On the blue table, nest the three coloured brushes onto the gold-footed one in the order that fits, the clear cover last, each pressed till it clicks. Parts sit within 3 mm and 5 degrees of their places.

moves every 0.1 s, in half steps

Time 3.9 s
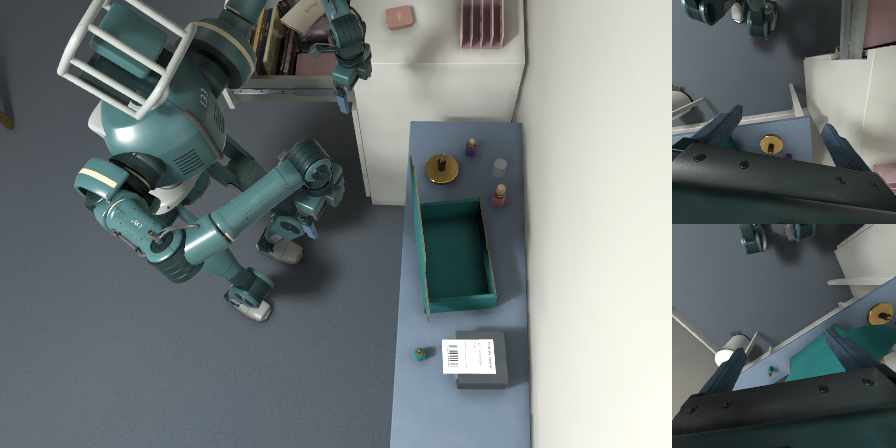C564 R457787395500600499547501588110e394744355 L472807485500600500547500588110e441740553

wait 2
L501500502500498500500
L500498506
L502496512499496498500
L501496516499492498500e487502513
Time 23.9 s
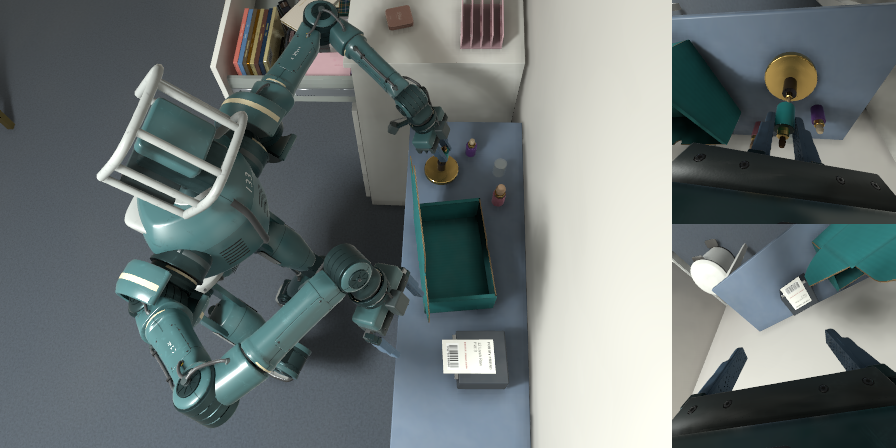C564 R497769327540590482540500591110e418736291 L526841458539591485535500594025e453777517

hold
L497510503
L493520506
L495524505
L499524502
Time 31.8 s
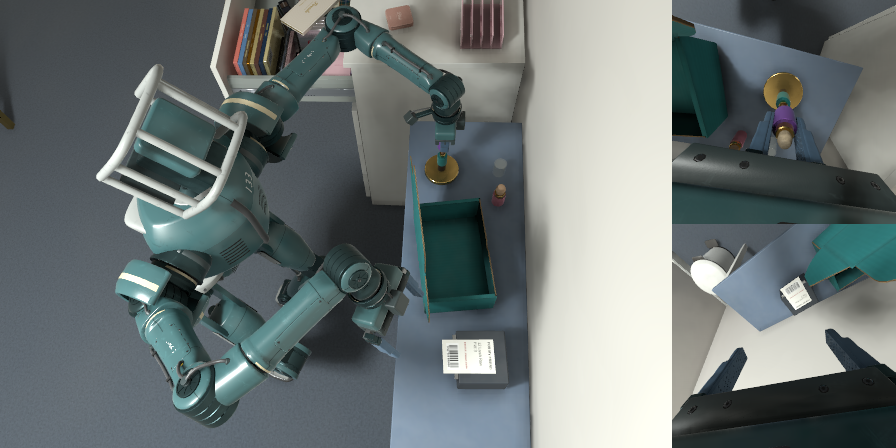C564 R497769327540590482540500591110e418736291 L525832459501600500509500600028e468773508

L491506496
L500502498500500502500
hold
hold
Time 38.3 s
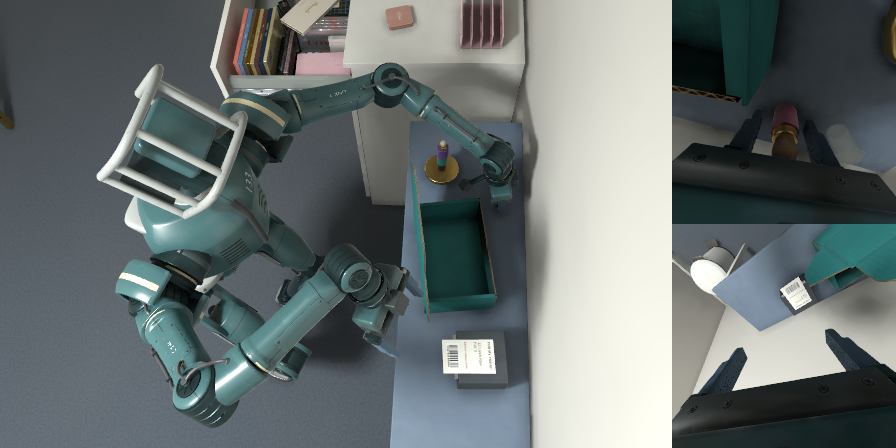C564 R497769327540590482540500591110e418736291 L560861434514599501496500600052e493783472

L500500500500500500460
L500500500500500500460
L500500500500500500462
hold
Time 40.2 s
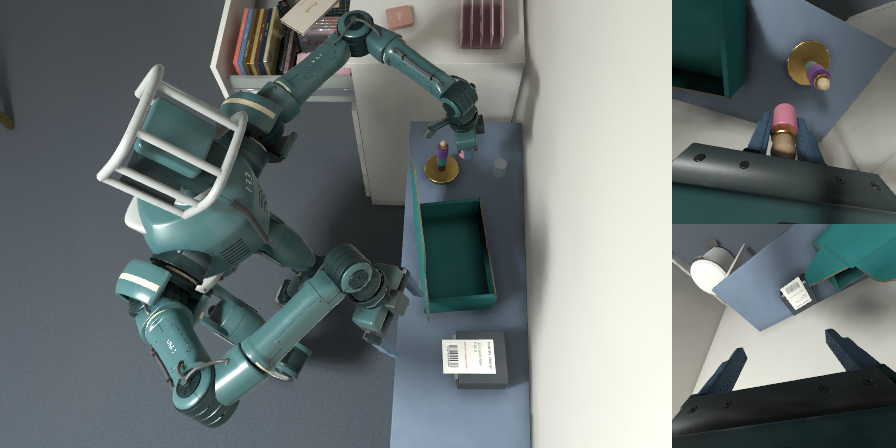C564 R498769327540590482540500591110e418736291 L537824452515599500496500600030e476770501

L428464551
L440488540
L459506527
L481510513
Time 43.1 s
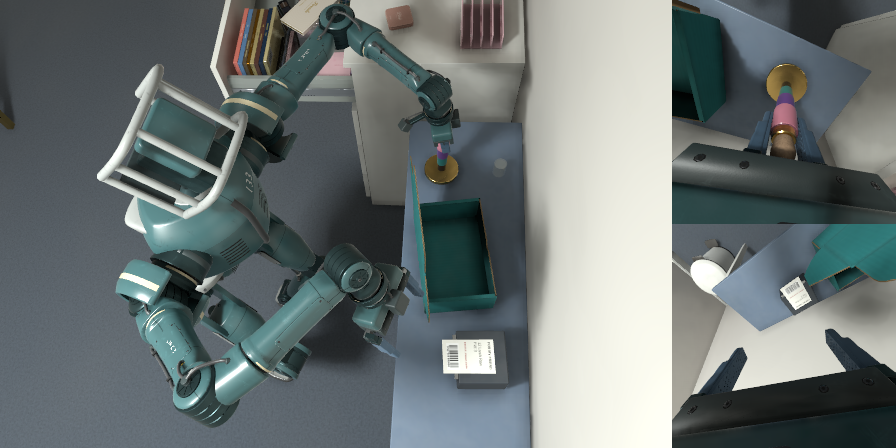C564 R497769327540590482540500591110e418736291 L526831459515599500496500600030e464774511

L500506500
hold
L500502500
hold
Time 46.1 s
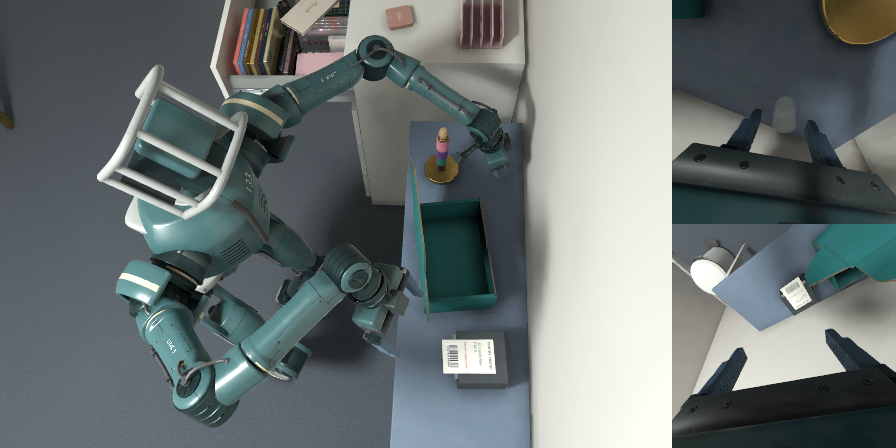C564 R497769327540590482540500591110e418736291 L562856455527596505482500598060e486780489

L510534500
L506518499
L502506500
hold
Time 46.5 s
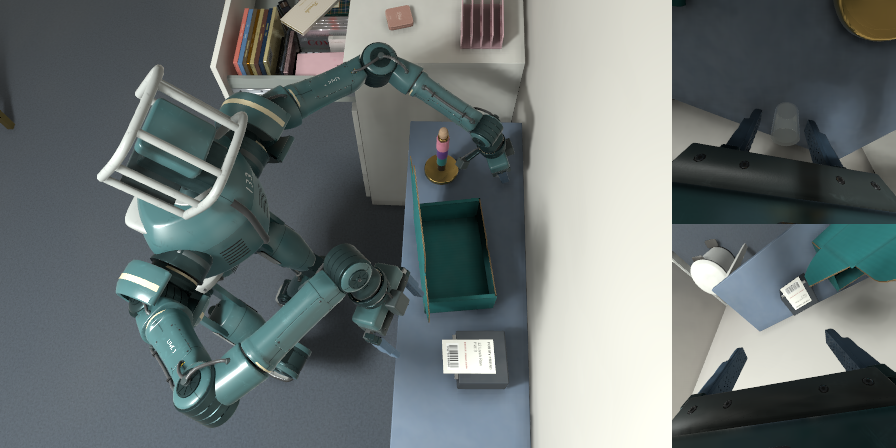C564 R497769327540590482540500591110e418736291 L563861455527596505482500598060e487782487

L500500500500500500460
L500500500500500500460
L500500500500502500460
L500500500500500500460
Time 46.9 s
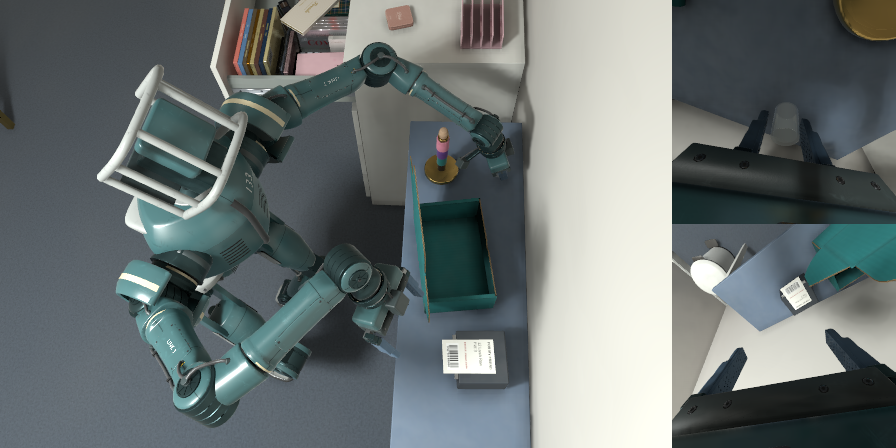C564 R497769327540590482540500591110e418736291 L563861455528596505483500599038e487782487

L500500500500500500462
hold
hold
hold
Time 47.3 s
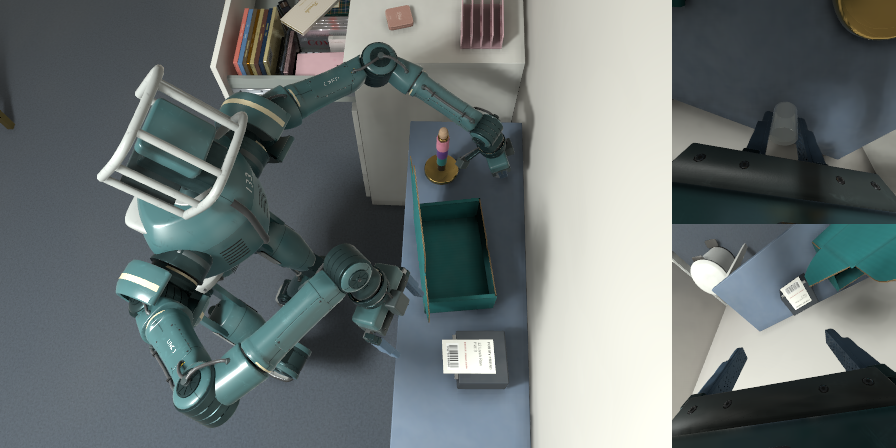C564 R497769327540590482540500591110e418736291 L563861455528596505483500599031e487782487

L496484499
L489464499
L480436495
L471416493e483462531
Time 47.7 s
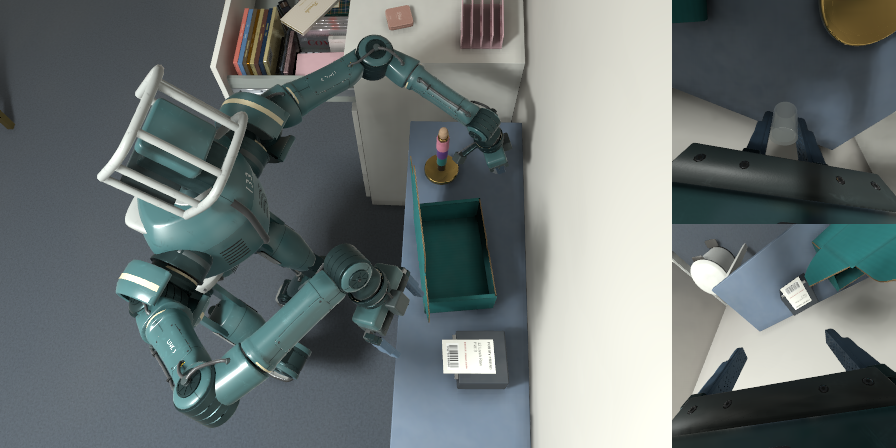C564 R498769327540590482540500591110e418736291 L560851454528596504483500599031e485779490

L469404489
L464404488
L460406489
L458408490
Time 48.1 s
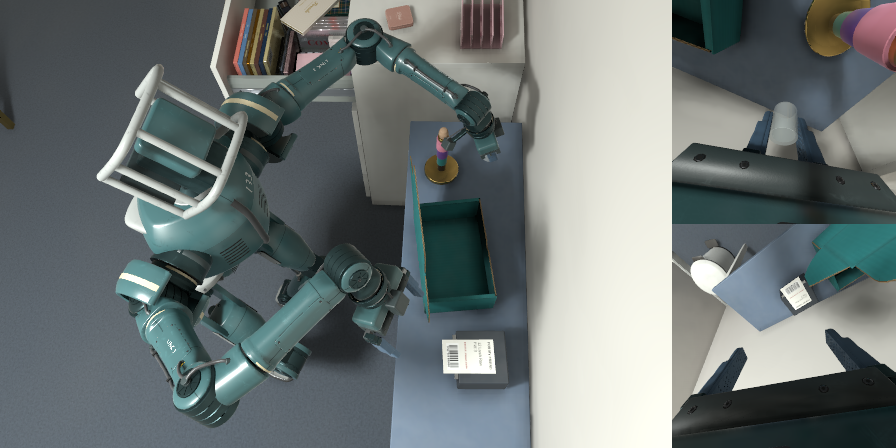C564 R497769327540590482540500591110e418736291 L553831452528596504483500599031e480772496

L455410495
L451412504500500502500
L445416518
L439424527
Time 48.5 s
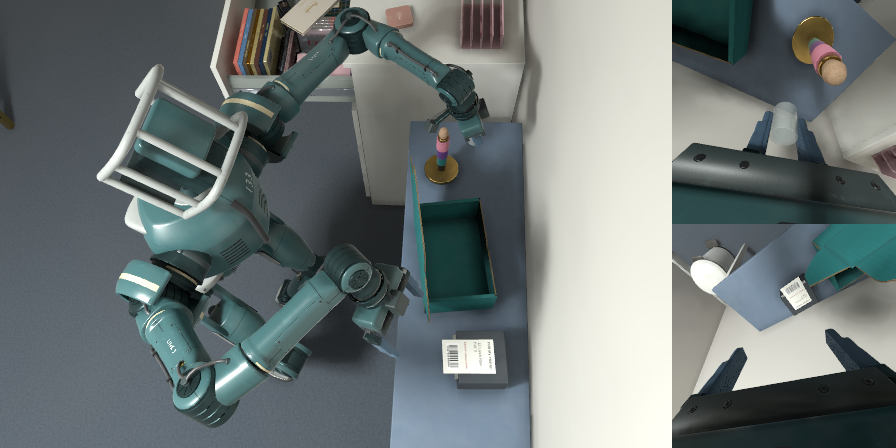C564 R498769327540590482540500591110e418736291 L542813454528596505483500599031e475769502

L427444530
L421468530
L435492522
L458508512
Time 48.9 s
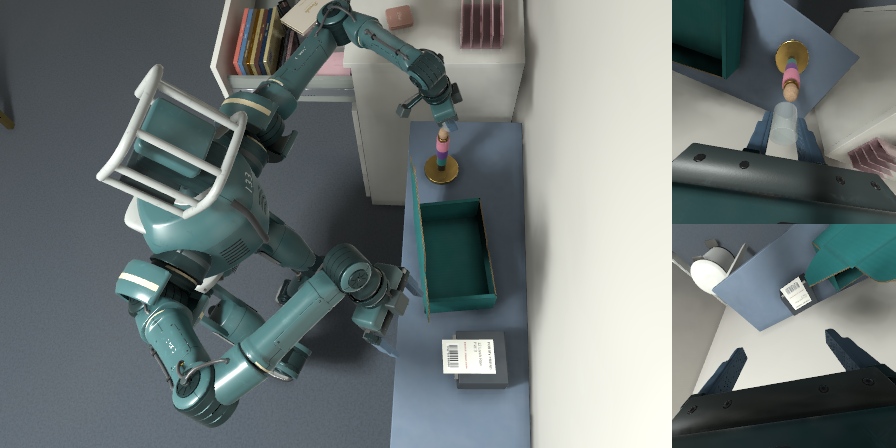C564 R497769327540590482540500591110e418736291 L528807459528596505483500599031e465771510

L479512505
hold
hold
hold
hold
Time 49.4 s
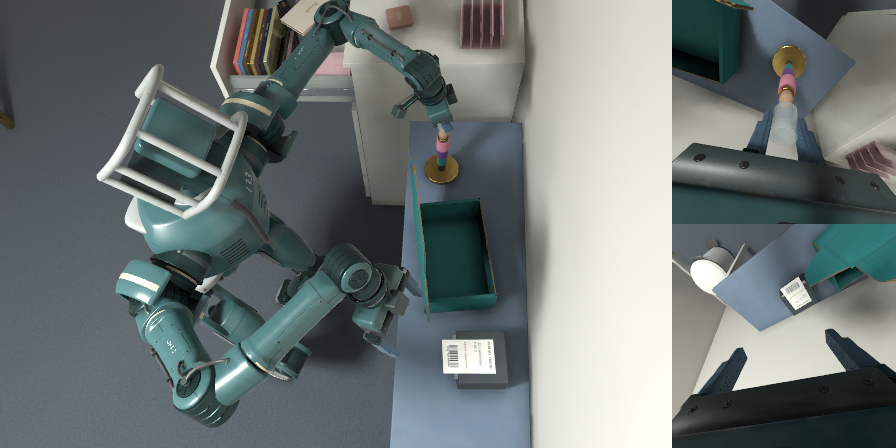C564 R497769327540590482540500591110e418736291 L526808460527596505483500599031e463771512

L500512500
L500526500
L500538500
L500540498
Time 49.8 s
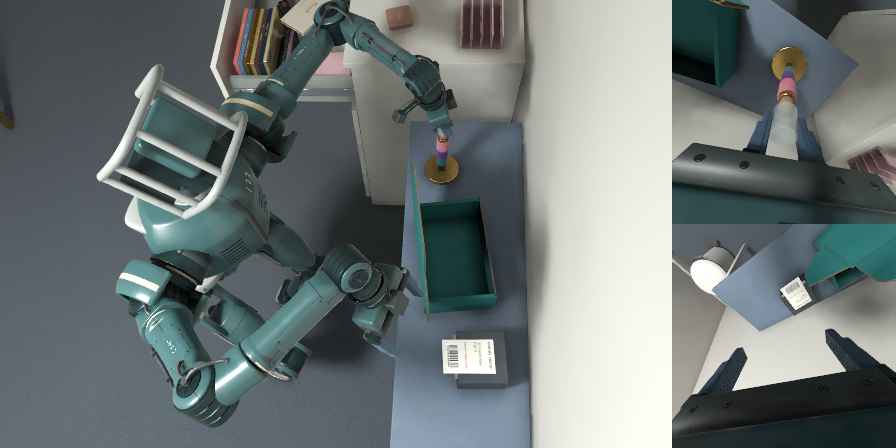C564 R497769327540590482540500591110e418736291 L526813459527596505483500599031e463772512

L500538498
L500532500
L500524502
L500522500
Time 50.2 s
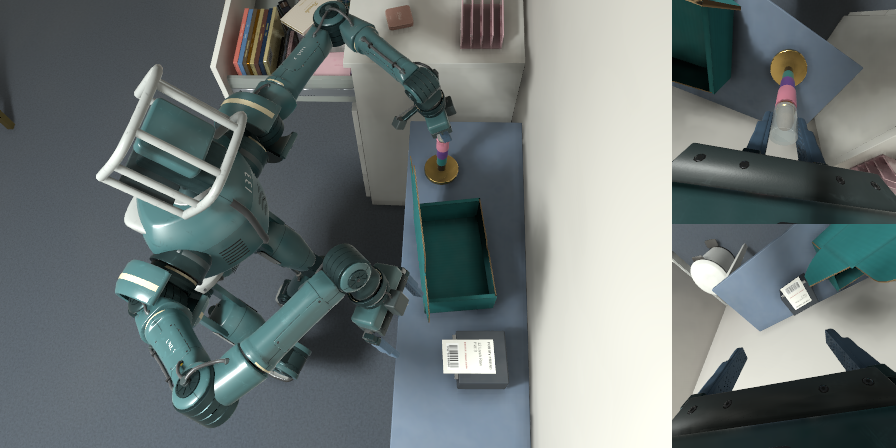C564 R497769327540590482540500591110e418736291 L526819459527596505483500599031e462773513

L504526499
L502524501
L504532501
L506540501
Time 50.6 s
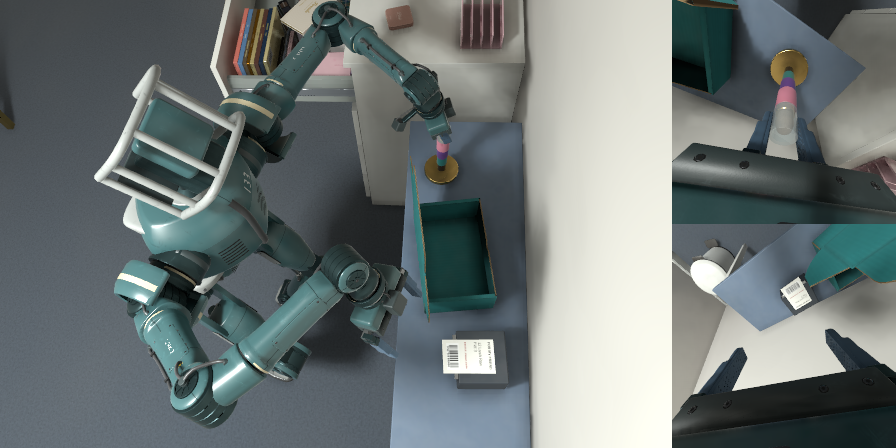C564 R497769327540590482540500591110e418736291 L526820459529596505483500599032e462773513

L506540501
L504536501
L502524501
L500512500
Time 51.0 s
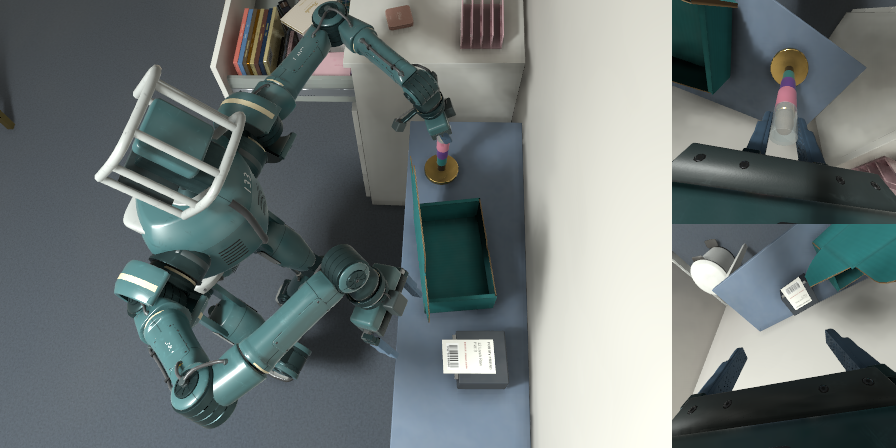C564 R497769327540590482540500591110e418736291 L526820459529596505483500599031e462774513

L500502500
L500494500
hold
hold
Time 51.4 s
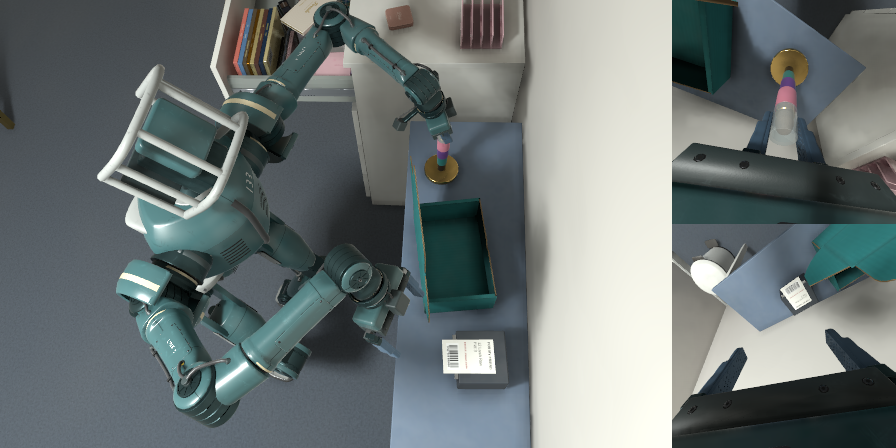C564 R498769327540590482540500591110e418736291 L526820459528596505483500599031e462774513

L498494499
hold
hold
hold
L500500500
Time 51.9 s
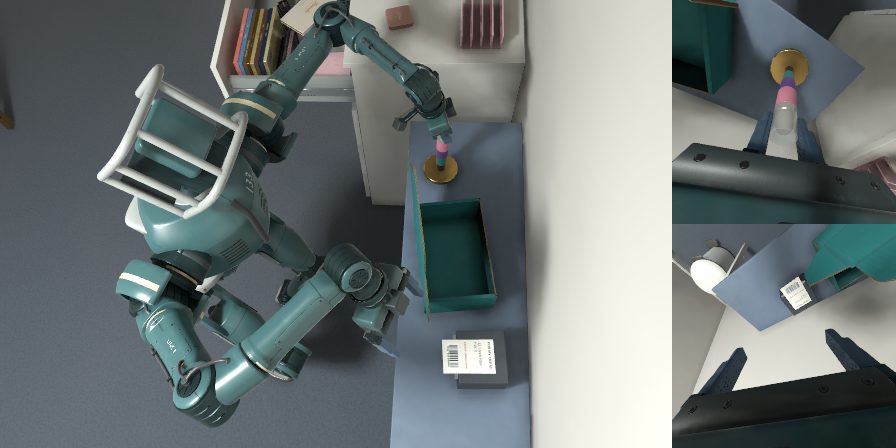C564 R498769327540590482540500591110e418736291 L526820459528596505483500599031e462774513

L500504500500500500530
L500506500
hold
hold
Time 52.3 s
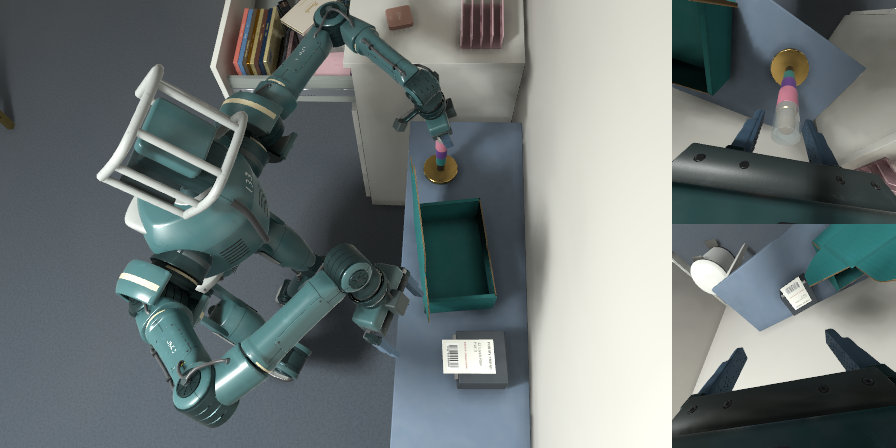C564 R498769327540590482540500591110e418736291 L526821459528596505483500599058e462774513

hold
hold
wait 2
L494482499
L485462498
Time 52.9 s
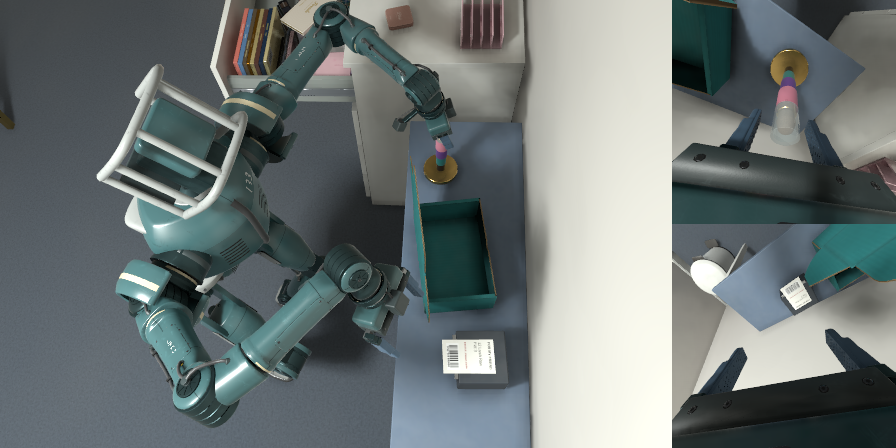C564 R498769327540590482540500591110e418736291 L526820459527596505483500599061e462774513

L468438494
L447426493
L424434492
L414454492
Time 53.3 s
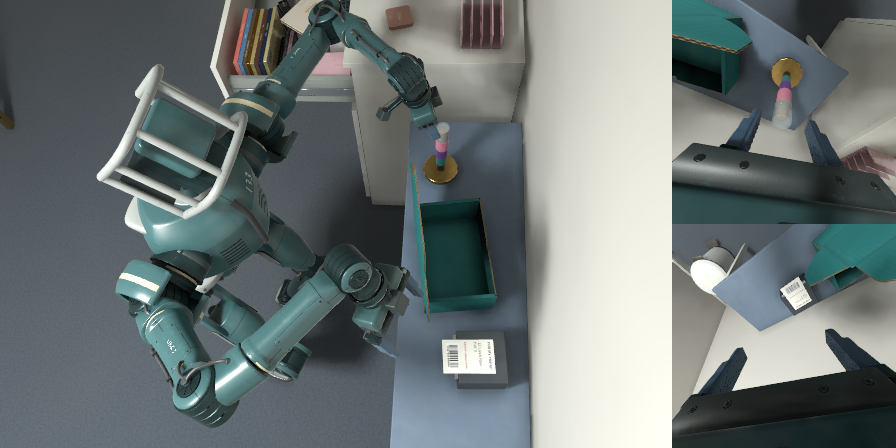C564 R497769327540590482540500591110e418736291 L515806458528596505483500599061e459773515

L426470493
L449480494
L474490496
hold
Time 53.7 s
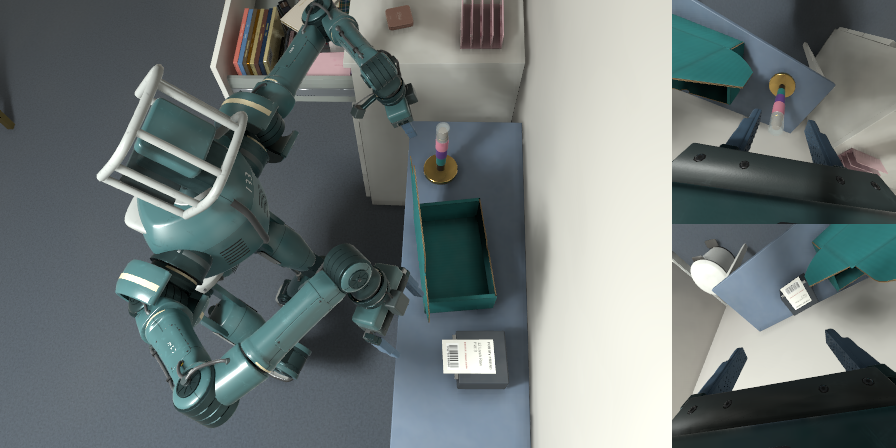C564 R497769327540590482540500591110e418736291 L504801457528596505483500599061e456773516

hold
hold
hold
hold
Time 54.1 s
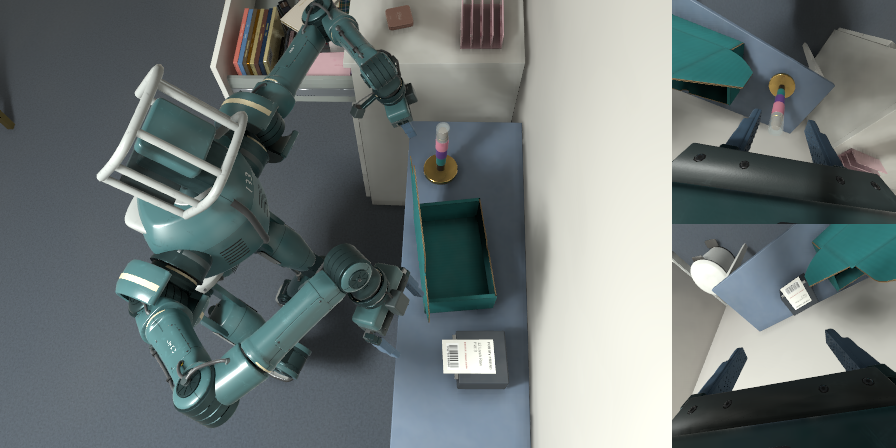C564 R497769327540590482540500591110e418736291 L504801457528596505483500599061e456773516

hold
hold
hold
hold
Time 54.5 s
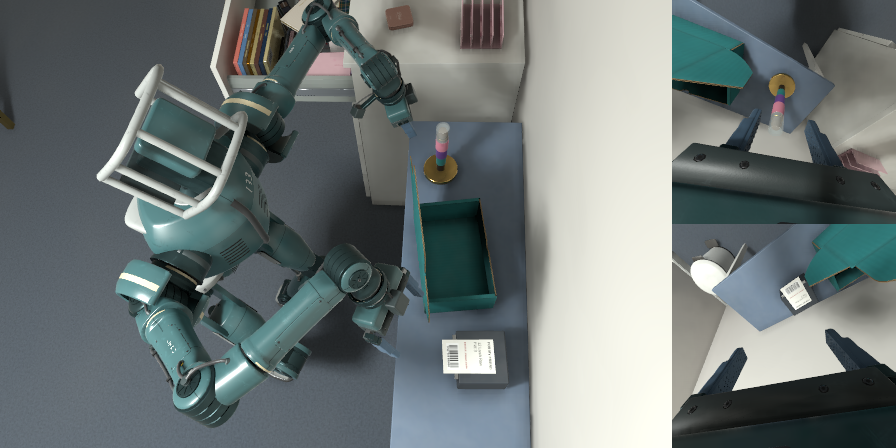C564 R497769327540590482540500591110e418736291 L504801457527596505483500599061e456773516

done
